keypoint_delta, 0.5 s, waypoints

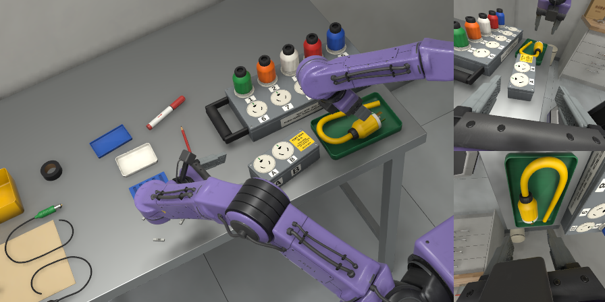R 111 1241 1004, 42 87 28, -55 0 83, 60. L -180 1239 843, 74 39 55, 59 0 -80, 94. Camera 1381, -13 80 59, 99 16 0

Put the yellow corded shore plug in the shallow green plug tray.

done
